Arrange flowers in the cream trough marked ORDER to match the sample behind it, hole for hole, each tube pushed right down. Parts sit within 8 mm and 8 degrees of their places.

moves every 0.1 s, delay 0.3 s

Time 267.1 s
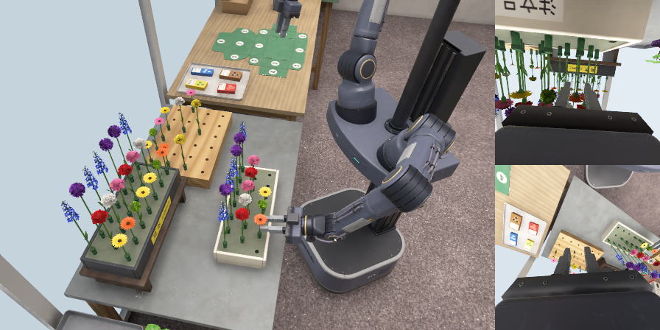C549 R530674561482598490540498408026e617621583 L512755411403518516483500401026e595673384

R482523506490485511500 L536448488501495481500
R486524506490486514500 L537445488501492480500
R490524506491488516500 L538443488501488481500
R492524505492490517500 L537445489500484482500
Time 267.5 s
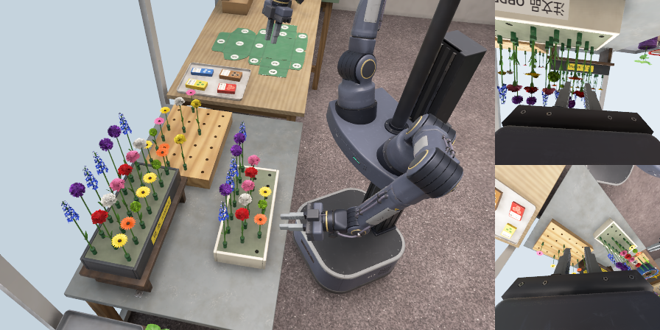C549 R521682563480595475559491420026e611619581 L528744407406529515485503401026e608654386

R493528504495492518500 L537445488500480484500
R493531504497494517500 L535451490500479487500
R491530503500496511500 L527464492500483491500
R489528502502497504500 L519476494499487494500
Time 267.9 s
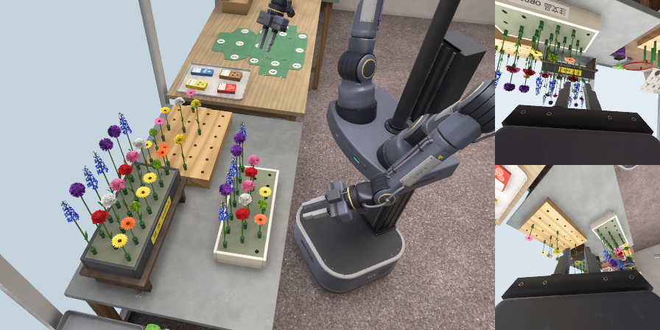C549 R516693565467585458574495433026e609620582 L543722402415553501502505400026e633624408

R488524501503498500500 L512485495500491497500e521499514
R487522501504498498500 L510487496500492498500e519501510
R487519503504499496500e441491443 L512487497500492498500
R482522503504498494500e431502441 L520481494500487496500
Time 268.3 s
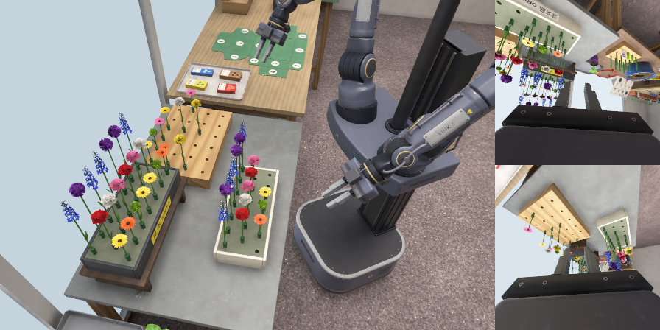C549 R512705566457578454578506438026e603619581 L554707399426564481527503404026e653616426

R478528503504497492500e429514453 L528472493500481496500
R481528502503497492500e443519471 L538465492500475496500
R488518502502499494500 L545462490500472496500
R495508501 L552459489500471498500
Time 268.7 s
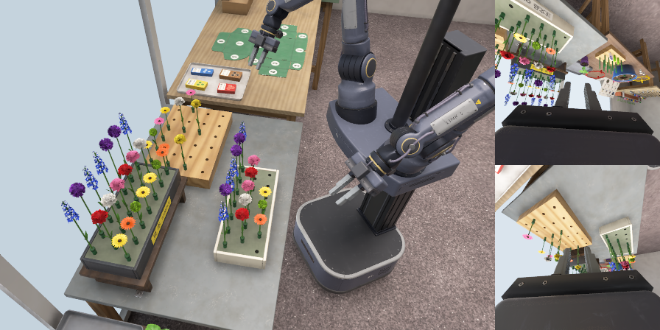C549 R506714567463583458580505440026e580616561 L560701397432567471540501408026e662616431

R499502500500500499500 L556459488500471499500
L555462489500472500500
L549467490500476501500
L537475492500482501500
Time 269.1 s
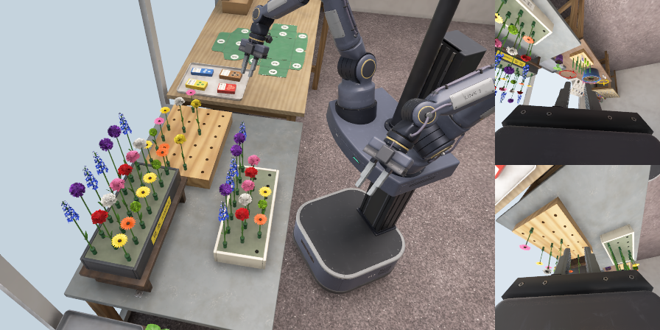C549 R500722568472587460582500442026e563622552 L577686393450570449570499429026e678621443

L524485495500489501500
L511493497499495500500
hold
hold
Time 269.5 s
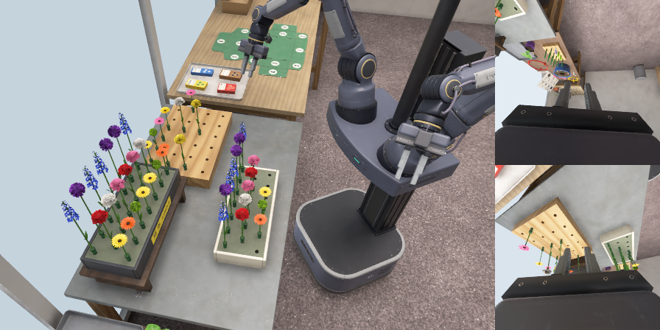C549 R500722568472587459582499443026e562622552 L596673389468570436590500456026e688626454

hold
hold
hold
R501498501
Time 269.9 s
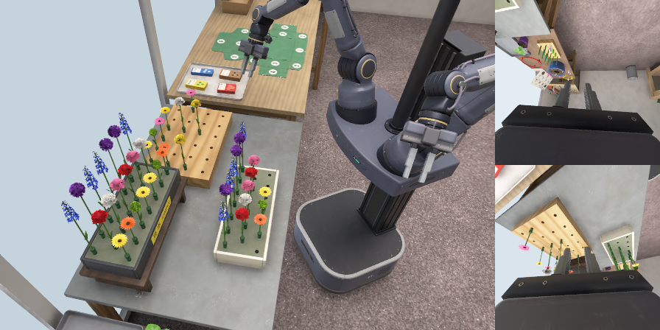C549 R500722568472587459582499442026e562622552 L599671388471569434592500460026e689626456

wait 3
B503500500
B513500500
B527500500
B541499500
